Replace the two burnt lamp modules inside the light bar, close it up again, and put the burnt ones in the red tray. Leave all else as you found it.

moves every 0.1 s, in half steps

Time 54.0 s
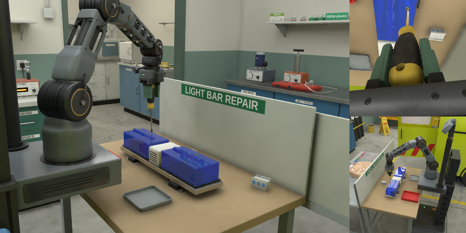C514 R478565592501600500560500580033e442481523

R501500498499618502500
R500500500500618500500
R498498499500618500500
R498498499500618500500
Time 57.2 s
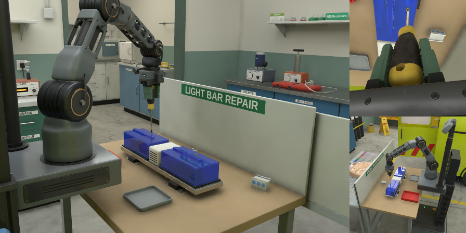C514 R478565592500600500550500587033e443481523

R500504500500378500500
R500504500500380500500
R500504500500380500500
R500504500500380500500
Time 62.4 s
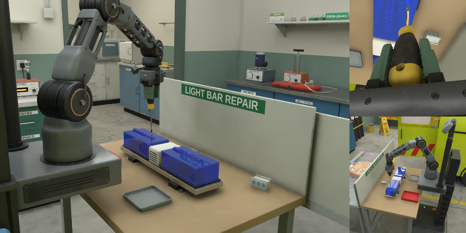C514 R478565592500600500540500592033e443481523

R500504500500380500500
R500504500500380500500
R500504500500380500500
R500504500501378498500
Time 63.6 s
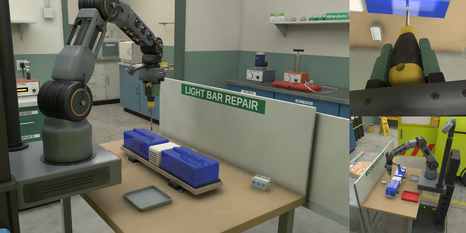C514 R478562592500600500424500564033e442481522

R504482490500532500500
R509486485500558500500
R513484475499582502500
R517486468499598502500
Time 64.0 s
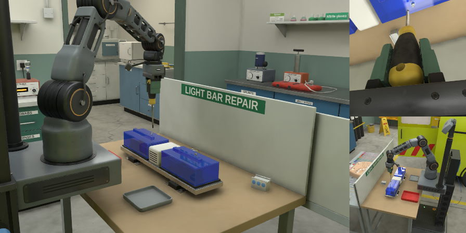C514 R480559588500600500462500593033e442479519

R519490465500606500500
R520494463500608500500
R520496460499608502500
R521498461499608502500
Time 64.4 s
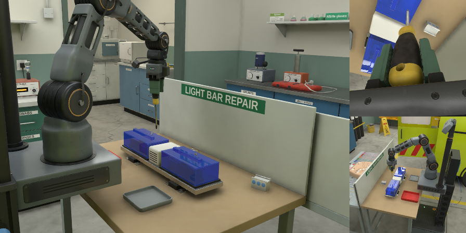C514 R484558581500600500531500595033e442477514

R521498461498608499500
R521498461498608499500
R521498461500608500500
R521500461500608500500
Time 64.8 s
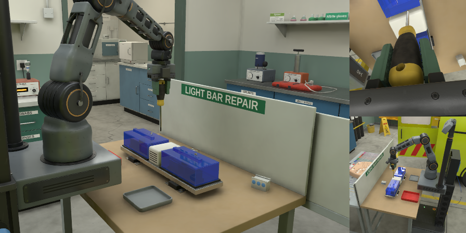C514 R489557572500600500594500535033e441475510

R521500461500608500500
R520502463500608500500
R520500463500608500500
R521500461499608502500
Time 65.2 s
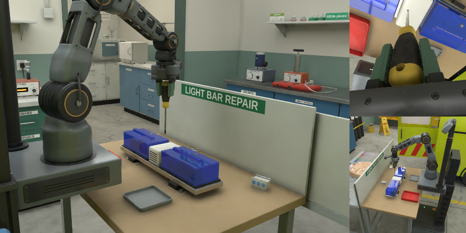C514 R493558564500600500591499458033e441474506

R520500460502608501500
R521502461500608500500
R521500461500608500500
R520502463499608502500
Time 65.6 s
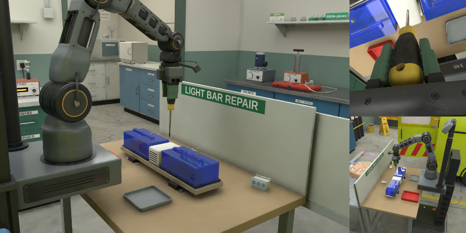C514 R498558555500600500533500406033e441473503

R520500463500608500500
R521500461500608500500
R520500460500608500500
R519500462500602500500
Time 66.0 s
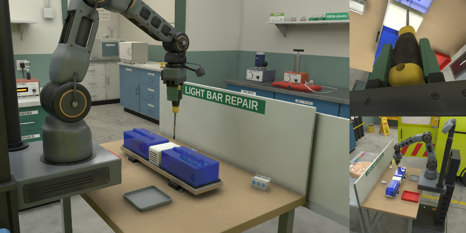C514 R502558547500600500455500410033e441472500

R518498467500594500500
R515498476500572500500
R509498485500546500500
R504498493500522500500
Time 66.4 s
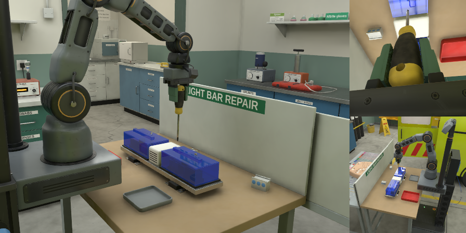C514 R505558542500600500420500440033e441472498

R499500497500508500500
R500500500
hold
R501500498500502500500
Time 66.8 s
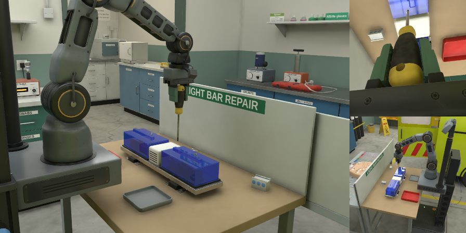C514 R505558542500600500419500441033e441472498

R508502495500520500500
R515502491500542500500
R529504483500570500500
R538506476500594500500
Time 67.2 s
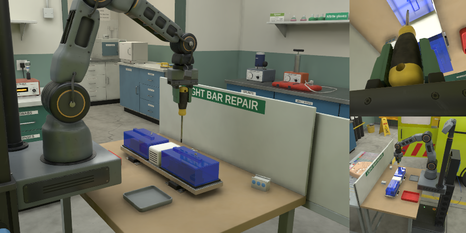C514 R509559540500600500403500477033e443473499

R542506474500604500500
R542506474500606500500
R539510475500608500500
R535514477500604500500
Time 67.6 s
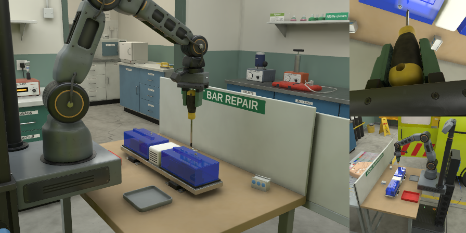C514 R518561534500600500415500553033e449474499

R527514483500582500500
R516514489500556500500
R508512495500530500500
R503510499
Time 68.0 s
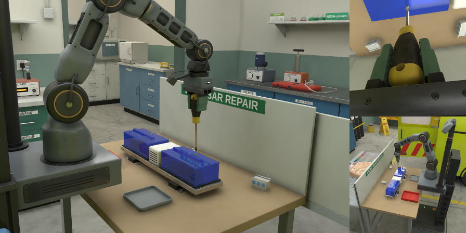C514 R521564532500600500439500579033e452476500

R500516500
R500520500500500500500
R500514500
hold
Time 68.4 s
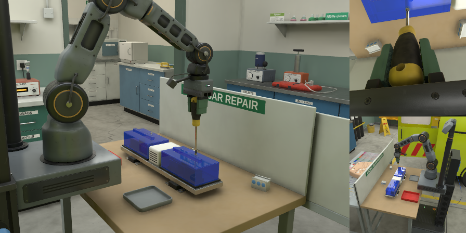C514 R521566532500600500439500579033e453476500

hold
R499506502500450500500
R499506502500402500500
R500506500500380500500
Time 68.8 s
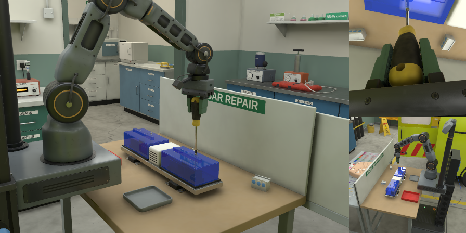C514 R521566532500600500411500545033e453476500

R500506500500378500500
R500506500500378500500
R500506500500378500500
R500506500500378500500
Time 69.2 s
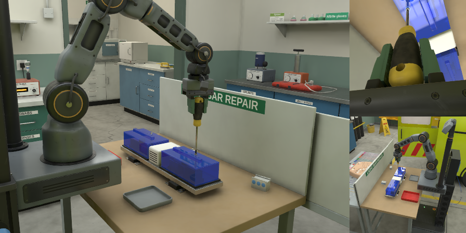C514 R521566532500600500409500459033e453476500

R500506500501386498500
R500506500501428498500
R500506500500472500500
hold
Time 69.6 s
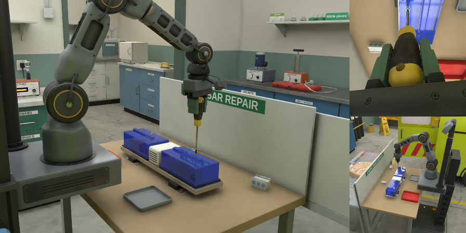C514 R521566532500600500434500425033e453476500

hold
R500506500500454500500
R500504500500408500500
R500504500500390500500
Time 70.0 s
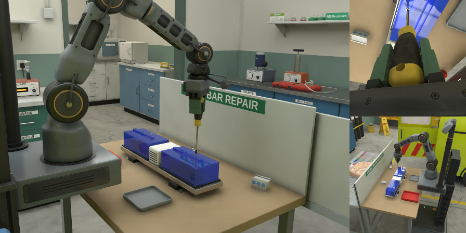C514 R521566532500600500471500404033e453476500

R500504500501388498500
R500504500501388498500
R500504500500386500500
R502504501500386500500
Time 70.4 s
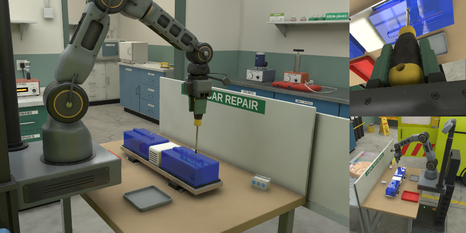C514 R521566532500600500550500413033e453476500

R500504500501388498500
R500504500501388498500
R501504503501388498500
R501504503498388499500
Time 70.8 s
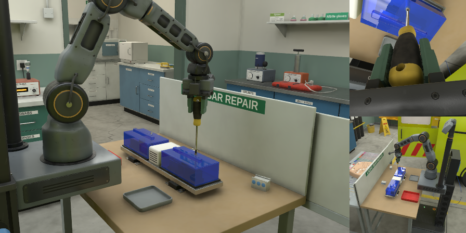C514 R521566532500600500597500476033e453476500

R501504503501386498500
R500504500501386498500
R500504500501388498500
R500504500500388500500
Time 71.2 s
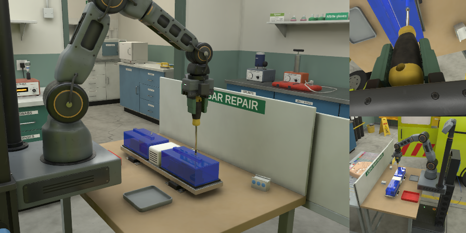C514 R521566532500600500584500555033e453476500

R502504501500388500500
R500504500500388500500
R499504502501386498500
R499504502501386498500
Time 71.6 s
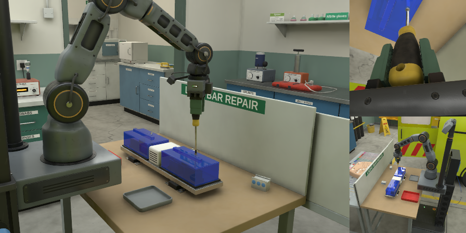C514 R521566532500600500527500596033e453476500

R499502502500396500500
R500502500500434500500
R500502500500474500500
hold
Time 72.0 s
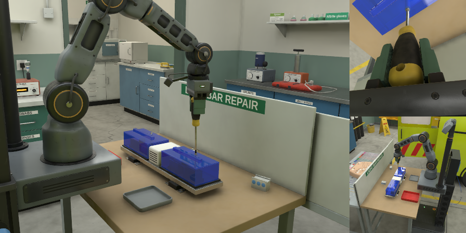C514 R521566532500600500477500597033e453476500

hold
R500494500
R500486500500508500500
R500488500500546500500
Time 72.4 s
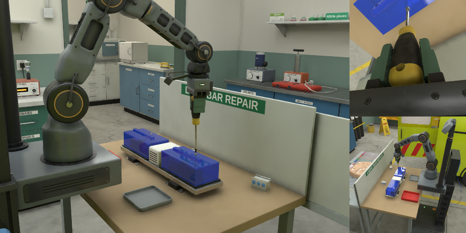C514 R521565532500600500479500598033e452476500

R500494500502588501500
R500500500502610501500
R501500498500612500500
R501500498500612500500
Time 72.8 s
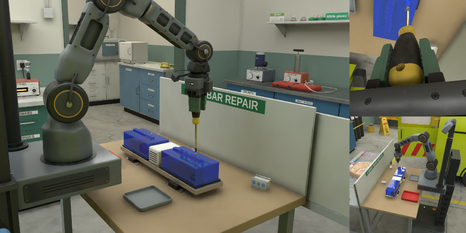C514 R521564532500600500558500582033e452476500

R500498500500614500500
R500498500499614502500
R500500500499614502500
R500500500502614501500
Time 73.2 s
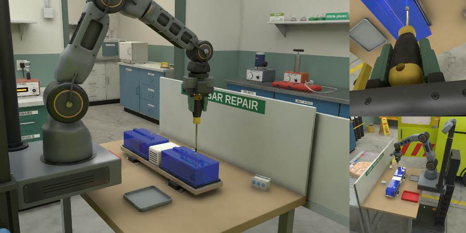C514 R521564532500600499598500522033e452476500

R500500500502614501500
R500500500500612500500
R500500500500612500500
R500500500500614500500
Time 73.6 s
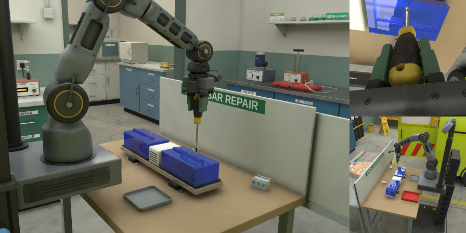C514 R521564532500600500575500434033e452476500

R498498499500614500500
R500500500502614501500
R500500500502614501500
R500500500502612501500
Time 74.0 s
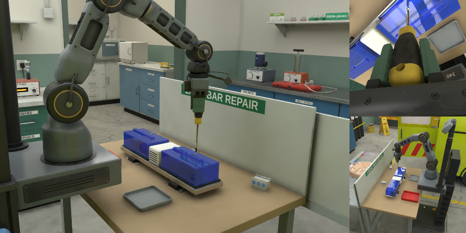C514 R521564532500600500501500400033e452476500

R500498500500612500500
R500498500499614502500
R500500500499614502500
R500500500500614500500
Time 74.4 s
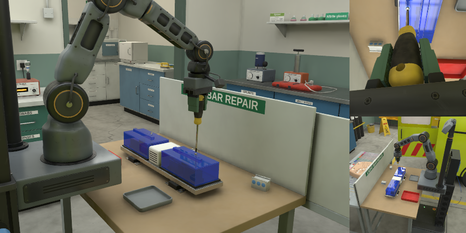C514 R521564532500600500434500425033e452476500

R499500502500614500500
R499498502502614501500
R500500500500612500500
R501500498500612500500
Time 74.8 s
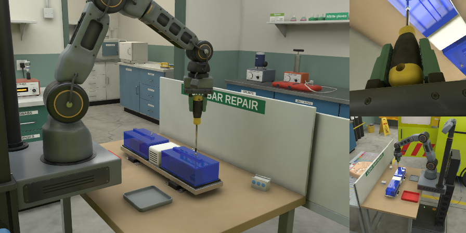C514 R521564532500600500400500498033e452476500

R500500500500614500500
R500500500500614500500
R500500500500606500500
R500510500500568500500
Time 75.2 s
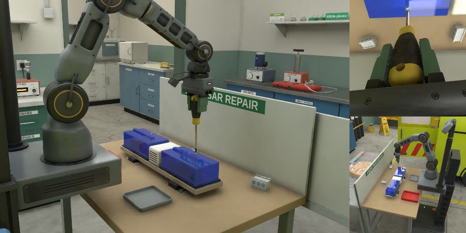C514 R521565532500600500435500576033e452476500

R500518500
R500514500500504500500
hold
hold
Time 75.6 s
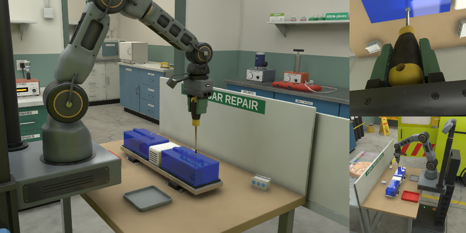C514 R521566532500600500439500579033e453476500

R500508500500450500500
R500506500500400500500
R500506500500380500500
R500506500500378500500
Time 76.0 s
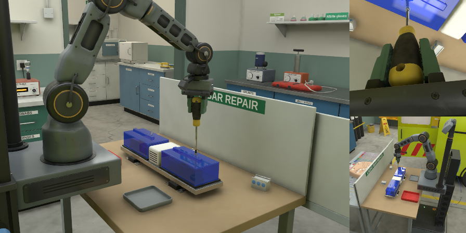C514 R521566532500600500403500524033e453476500

R500506500500378500500
R500506500500378500500
R500506500500378500500
R500506500500384500500
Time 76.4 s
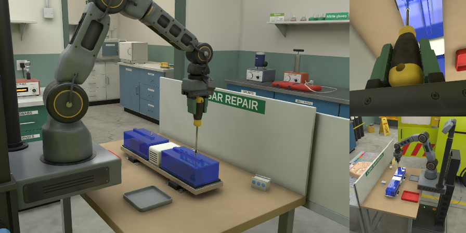C514 R521566532500600500419500441033e453476500

R500504500500426500500
R500504500500472500500
hold
hold
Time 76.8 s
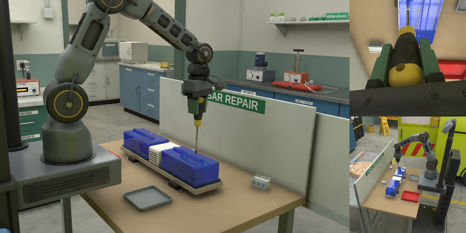C514 R521566532500600500434500425033e453476500

R500504500500454500500
R500504500501408498500
R500504500501388498500
R500504500500386500500
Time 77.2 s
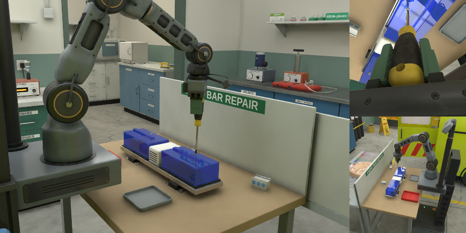C514 R521566532500600500491500400033e453476500

R500504500500386500500
R500504500500388500500
R500504500501388498500
R500504500500388500500
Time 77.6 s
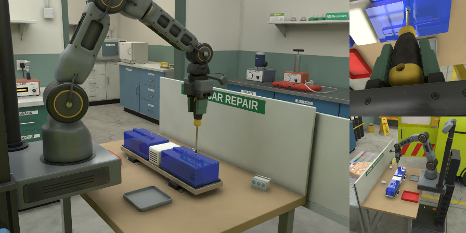C514 R521566532500600500566500425033e453476500

R502504501500386500500
R502504501500386500500
R500504500501388498500
R500504500501388498500
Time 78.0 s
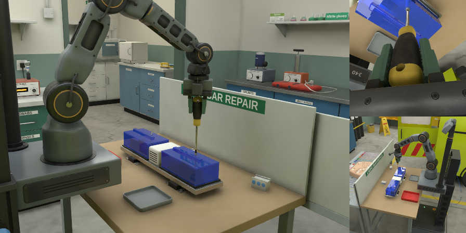C514 R521566532500600500599500487033e453476500

R500504500501386498500
R502504501500386500500
R502504501500388500500
R500504500501388498500
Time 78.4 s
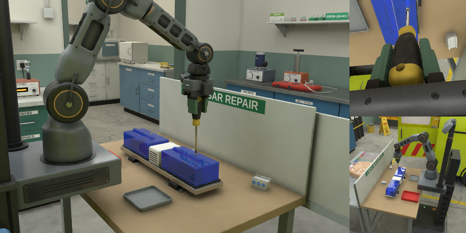C514 R521566532500600500578501563033e453476500

R499504502501386498500
R499504502501386498500
R502504501500388500500
R500504500500394500500
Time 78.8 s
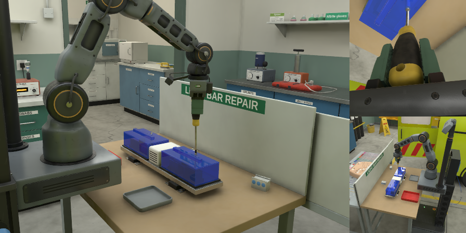C514 R521566532500600500497500600033e453476500

R500504500500432500500
R500504500500474500500
R500504500500494500500
hold
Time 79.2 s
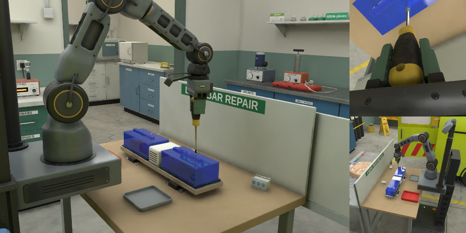C514 R521566532500600500477500597033e453476500

hold
R500498500
R500494500500508500500
R500492500500548500500
R500494500500592500500
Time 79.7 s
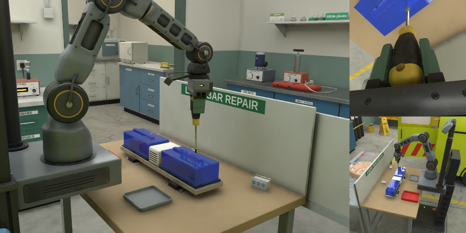C514 R521565532500600500491500600033e453476500

R500498500500612500500
R500500500500616500500
R500500500502618501500
R500500500502618501500
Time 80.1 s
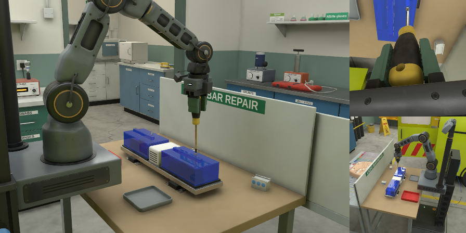C514 R521565532500600500569500573033e453476500

R500500500500618500500
R500500500500618500500
R498500499500618500500
R498500499501618503500
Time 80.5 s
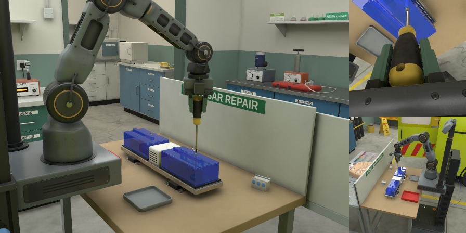C514 R521565532501600500600499494033e452476500

R500498500501618503500
R500500500500618500500
R500500500500618500500
R500498500500618500500
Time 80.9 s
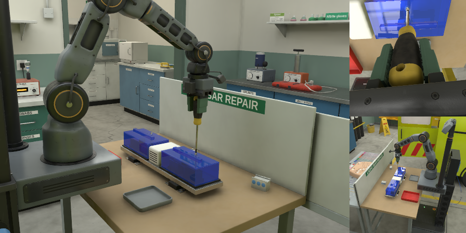C514 R521565532500600500560500420033e452476500

R500498500500618500500
R499500502502618501500
R499500502502618501500
R502500501500618500500
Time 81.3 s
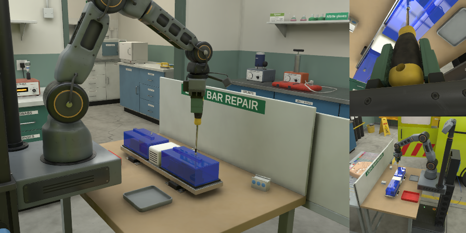C514 R520565532500600500488500401033e452476500

R503500499500618500500
R500500500502618501500
R500500500502620501500
R500500500500612500500
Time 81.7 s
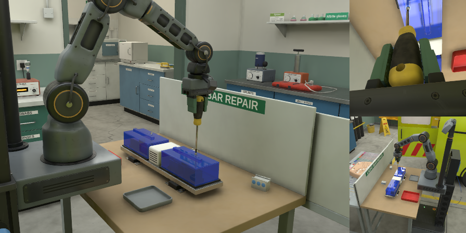C514 R521565532500600500411500455033e453476500

R500504500500570500500
R500508500500518500500
R500508500500456500500
R500504500500408500500
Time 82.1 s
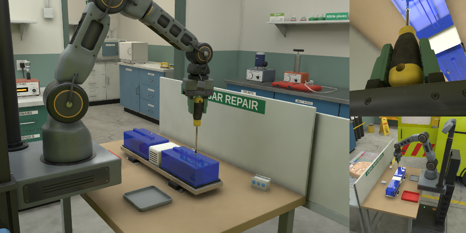C514 R521566532500600500404500471033e453476500

R500504500501386498500
R500504500501380498500
R500504500500380500500
R500504500500380500500
